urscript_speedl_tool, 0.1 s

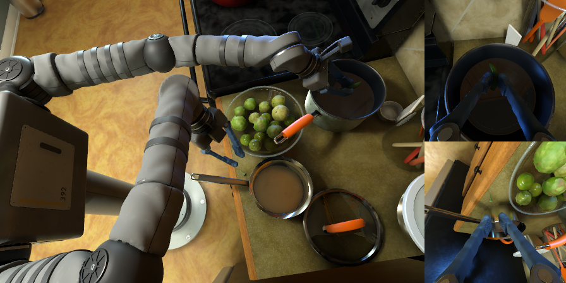R -42 633 175, 42 85 -32, 61 -1 79, 16. L 286 642 372, 76 65 -6, -13 6 -99, 12. Camera 740, -16 93 33, 99 17 0

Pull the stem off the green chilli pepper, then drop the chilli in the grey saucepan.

speedl(in_tool([0.000, 0.000, 0.000, 0.00, 0.00, 0.00]), a=5) # right
rq_move(222) # right
speedl(in_tool([-0.010, 0.003, 0.000, 0.00, 0.00, 0.00]), a=5) # left
rq_move(193) # left
